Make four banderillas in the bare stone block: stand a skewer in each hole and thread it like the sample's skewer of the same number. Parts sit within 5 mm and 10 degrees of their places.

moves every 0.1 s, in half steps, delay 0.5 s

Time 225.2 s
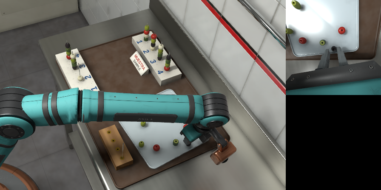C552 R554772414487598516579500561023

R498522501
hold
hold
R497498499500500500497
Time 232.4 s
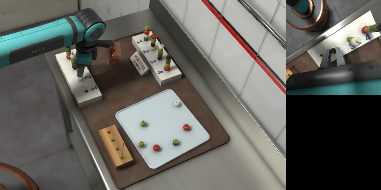C552 R456764476479598497487500599016

R499498498500500500510
hold
hold
hold
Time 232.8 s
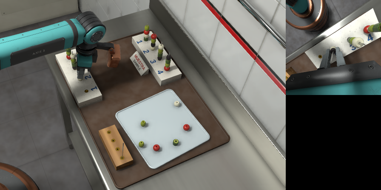C552 R456767476479598497487500599016

R508492498
R527482498
R555476487500496500500
R584472469500490500500
R605478450500484500500
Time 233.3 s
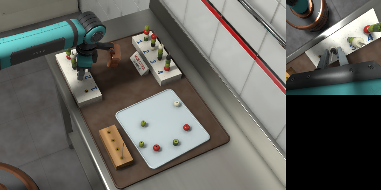C552 R456767476479598497487500599026

R612486434500480500500
R609496422499478498500
R607504414499476498500
R602508410499476498500
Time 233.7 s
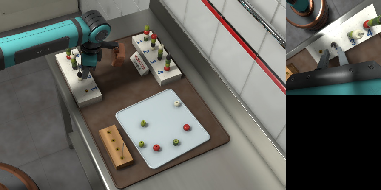C552 R462764475479598497485500599026

R601514408500474500500
R598516407500474500500
R597520405499474498500
R595522407499474498500
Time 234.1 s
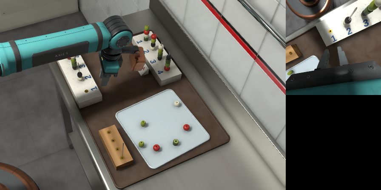C552 R480762464479598495475500597026

R591526411499476498500
R576528425499478498500
R555526445499484498500
R531520467
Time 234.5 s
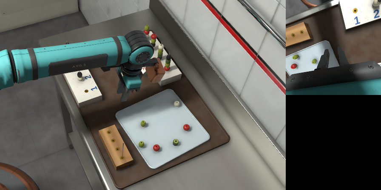C552 R497765449480598492461499592026

hold
hold
hold
R497498499
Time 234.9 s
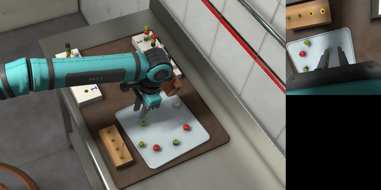C552 R512770435482598490449499586026

hold
R497500499
R497514499
R496528500
R497538502
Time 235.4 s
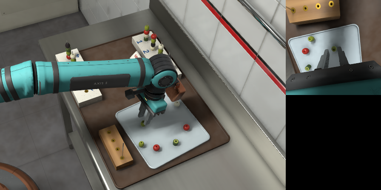C552 R515772432483598489446500584026

R498536501
R498524501
R497512499
hold
R497498499500500500497
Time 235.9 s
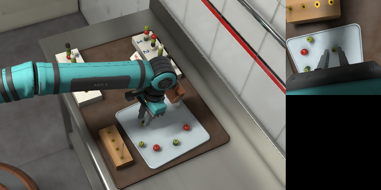C552 R515775432482598489446500584026

hold
hold
R498496501500500500497
hold
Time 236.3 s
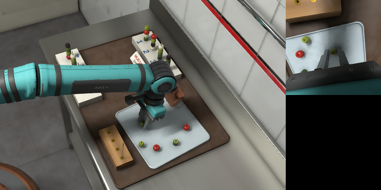C552 R515779432482598489446500584026

R498498501500500500497
R497498499
hold
hold
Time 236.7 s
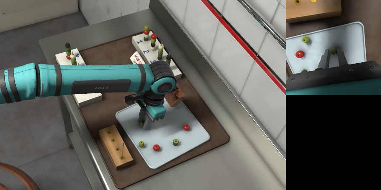C552 R515779432482598489446500584020

hold
R491474505500498500500
R481450514
R457424533500496500500
R431414552500494500500
R411416566500492500500
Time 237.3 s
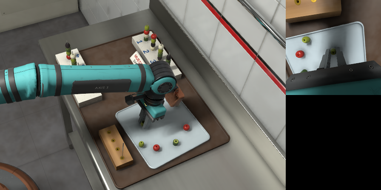C552 R515779432482598489446500584018

R400424578500492500500
R395434581500492500500
R392442585500492500500
R388448585500490500500
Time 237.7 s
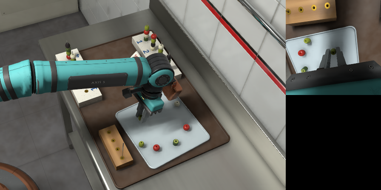C552 R512772435482598489445500584018

R387452588500490500500
R387454588501490502500
R387454588503490501500
R391456586503492501500
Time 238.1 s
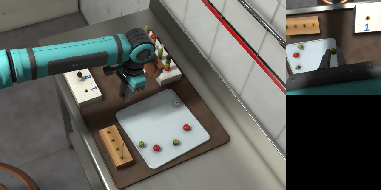C552 R496759448483598487441500581018

R395458581500492500500
R414468567500494500500
R438478548501494502500
R465486526
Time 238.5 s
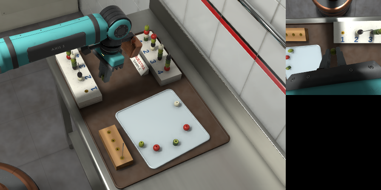C552 R477752462484598486436501577018

R483492510
hold
R497498499
hold
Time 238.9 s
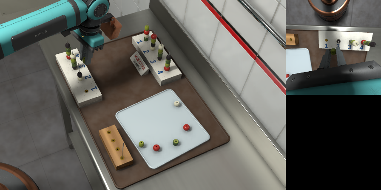C552 R461746475485598485433501574018

hold
R491500494
R487502489
R483504484
R487506487
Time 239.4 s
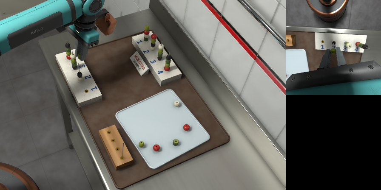C552 R458744477484598486432500573018

R491510489
R494514494
R496516498
R497520499
R499526498
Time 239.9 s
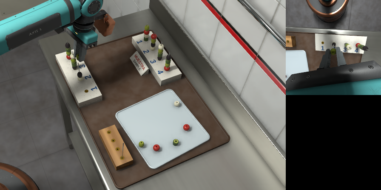C552 R457745476484598486432500573018

R500534500
R500542500
R500550500
R498548501
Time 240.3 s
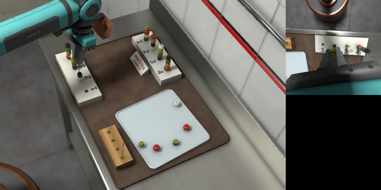C552 R456747475484598486432500573018

R498540501
R498528501
R499518498
hold
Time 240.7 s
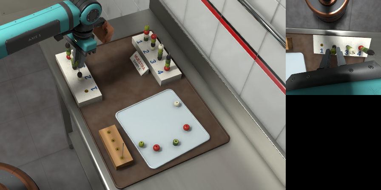C552 R456753475484598486432500573018

hold
hold
hold
R499498498500500500512
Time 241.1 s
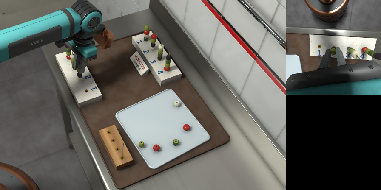C552 R456760476484598486432500573018

hold
hold
hold
R503490505
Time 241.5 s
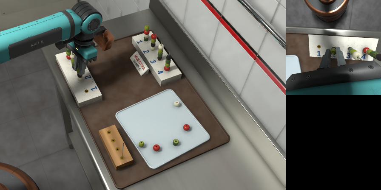C552 R456762475484598486432500573018

R514478515
R530466519
R546458518
R565464495
R583476463
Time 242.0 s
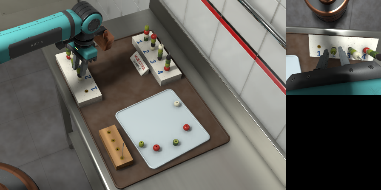C552 R456762475484598486432500573030

R595490430
R600502411
R597510401
R593516396499500498500
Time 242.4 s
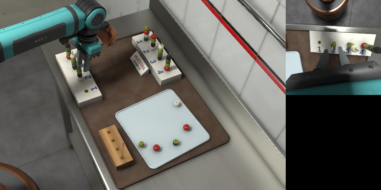C552 R460757478484598486432500573030

R590518394
R589520392
R586522391
R586524391
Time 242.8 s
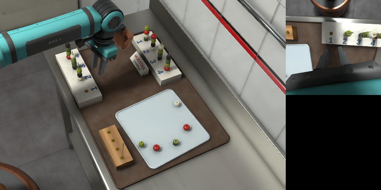C552 R475755470484598486432499573030

R586526391
R584526392
R584528392
R584528392
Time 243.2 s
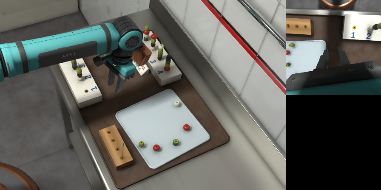C552 R491758453484598486432499574030

R582530393
R578532398
R567532414
R550528436
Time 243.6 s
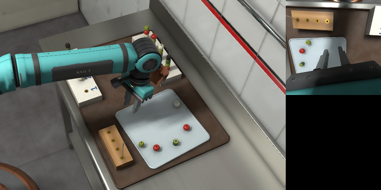C552 R505763435484598486432499574030

R530522461
hold
hold
hold
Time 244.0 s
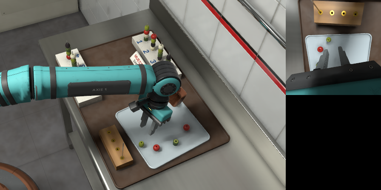C552 R520768417484598486432499574030

hold
hold
hold
hold
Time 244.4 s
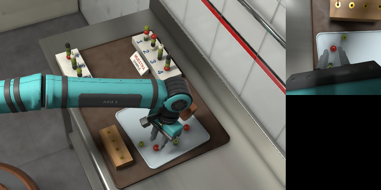C552 R527772408484598486432500574030

R497496502
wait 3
R497514499
R497530499
R497540499
R496538500
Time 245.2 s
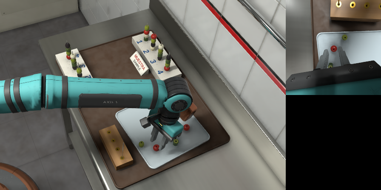C552 R527772408485598486432500573030

R496524500
hold
R497502499
R497498499500500500497
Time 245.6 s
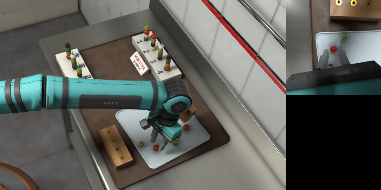C552 R527775408485598486432500573030

hold
hold
R498498501500500500497
hold
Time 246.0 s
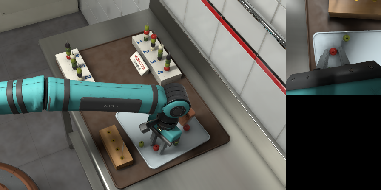C552 R526780408485598486432500573030

R498498501500500500497
R497496499
hold
hold
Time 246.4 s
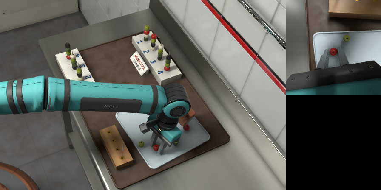C552 R526780408484598486432500573024

hold
R491476508
R480454517
R457432541
R437422562
R418424581
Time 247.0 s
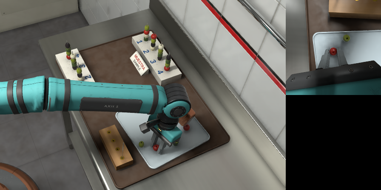C552 R526780408484598486432500573022

R409432589
R402444593
R400450597
R399456599
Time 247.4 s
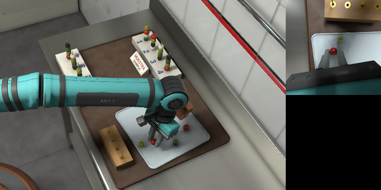C552 R523773412484598486432500573022

R399458599
R399462599
R397464600
R397464600
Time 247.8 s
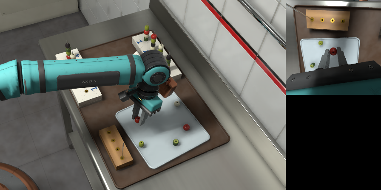C552 R508762427485598485432500573022

R397464600
R397466600
R397466600
R398468598
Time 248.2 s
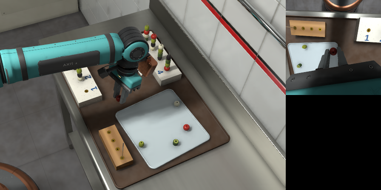C552 R492756443485598485432500573022

R405470593
R422476576
R444484553
R469490530
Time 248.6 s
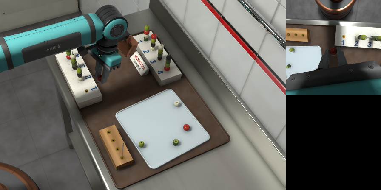C552 R475750460485598485432501573022

hold
hold
R497498499
R497498499
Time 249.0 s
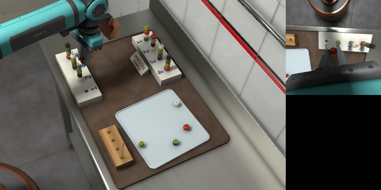C552 R460746475485598485432501573022

hold
hold
hold
R499498498
hold
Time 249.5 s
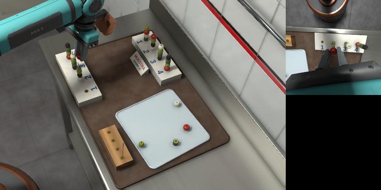C552 R458745478484598486432500573022

hold
R495500491
R490502487
R486504485
R487506487
R492510491
R496514493
R498516497
R499520498
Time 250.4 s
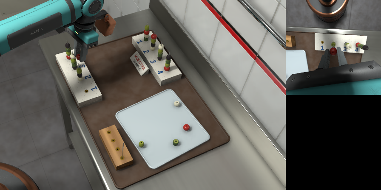C552 R457745477484598486432500573022

R498524501
R498530501
R500532500
R500530500
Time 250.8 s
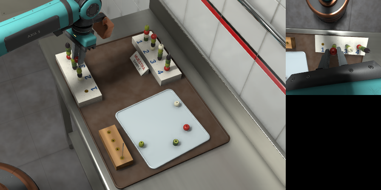C552 R456747475484598486432500573022

R500524500
R500516500
hold
hold
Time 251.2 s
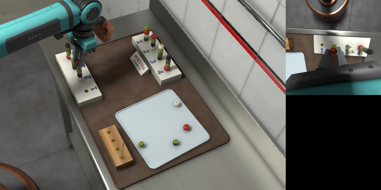C552 R456751475484598486432500573022

hold
hold
R497498499500500500510
hold
